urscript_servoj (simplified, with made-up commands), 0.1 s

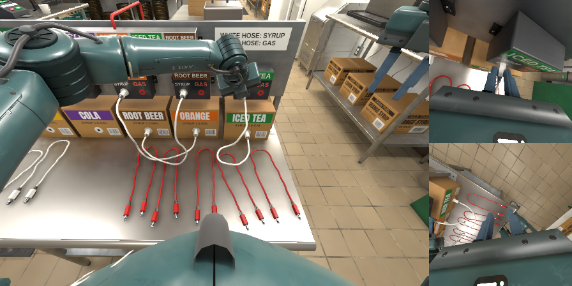R joints 135 60 -113 98 -66 104 -99, 417 -332 353, 0 0 -100, -71 -71 0, 30. L joints 100 4 -102 70 -105 53 -98, 616 -93 225, 57 -29 -77, -1 -94 35, 16. Torso joints 351. Base. Head 0 46. Camera 107 1 521, 70 0 -71, 0 -100 0
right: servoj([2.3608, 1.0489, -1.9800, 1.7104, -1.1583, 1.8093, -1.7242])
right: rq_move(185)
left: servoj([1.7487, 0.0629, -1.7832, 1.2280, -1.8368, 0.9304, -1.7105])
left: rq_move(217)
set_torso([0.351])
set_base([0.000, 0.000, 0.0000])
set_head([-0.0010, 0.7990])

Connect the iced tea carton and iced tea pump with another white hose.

right: servoj([2.3540, 1.0451, -1.9823, 1.6999, -1.1598, 1.8060, -1.7321])
left: servoj([1.7423, 0.0418, -1.7929, 1.1801, -1.8634, 0.9113, -1.7198])
left: rq_move(255)
set_base([0.000, 0.000, -0.0003])
set_head([-0.0027, 0.7975])
